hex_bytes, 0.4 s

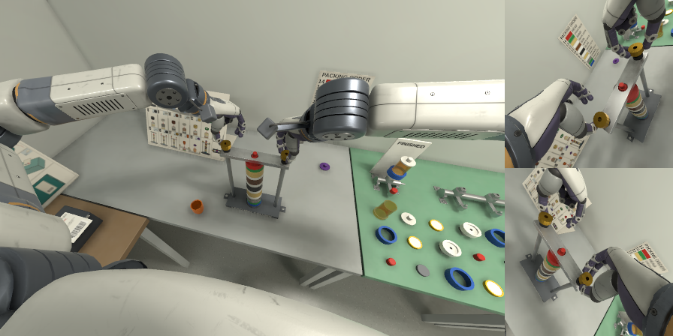R 90 344 326, 1 100 2, -22 -2 98, 22, tips 16 27 124, 24 64 125, 6 63 126, -10 43 55, -22 42 50. L -63 350 398, 4 100 3, -75 5 -66, 46, tips 9 -17 124, 24 -77 126, 6 -77 125, -10 -40 66, -21 -39 59. Base. Head 15 51. Camera 654, 0 78 63, 100 0 0

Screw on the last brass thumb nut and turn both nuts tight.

80C8598167BE82C803E167EC73384381987282E80286282980080080080080080081F7A1805800800800B0183C802801800800800800800800800800800800800800800800800800800
